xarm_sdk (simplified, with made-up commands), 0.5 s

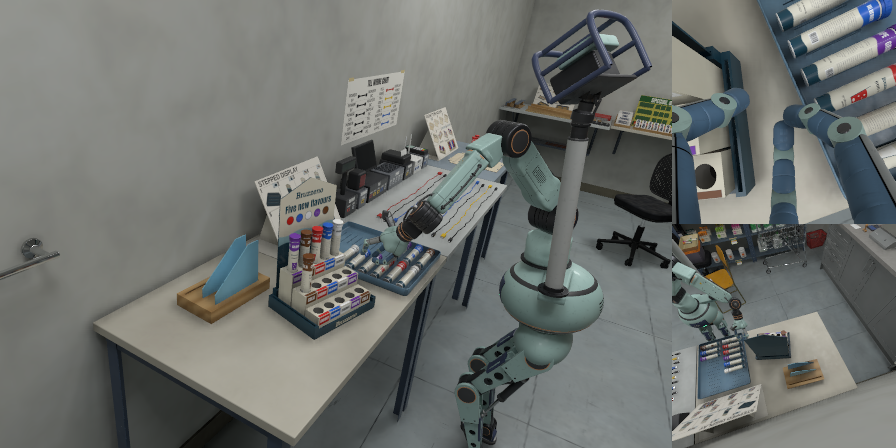R 430 406 121, 60 -14 -79, -69 -60 -41, 22, tips 0 -40 147, 7 4 147, -8 4 147. Base. Camera -80 1707 853, 41 -81 -41, -86 -49 11
arm.set_servo_cartesian([430.2, 406.1, 121.5, -152.5, -27.3, -62.2])
arm.set_gripper_position(130)
arm.move_thumb(0.0, -39.7, 146.5)
arm.move_index(7.4, 3.8, 146.9)
arm.move_middle(-7.5, 4.0, 146.9)
base.move(0.0, 0.0, 0.0)

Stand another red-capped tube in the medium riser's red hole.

arm.set_servo_cartesian([422.9, 314.4, 81.7, -171.7, -6.7, -82.1])
arm.set_gripper_position(127)
arm.move_thumb(0.0, -40.2, 146.6)
arm.move_index(6.4, 3.9, 146.0)
arm.move_middle(-7.0, 3.7, 146.5)
base.move(0.0, 0.2, 0.0)
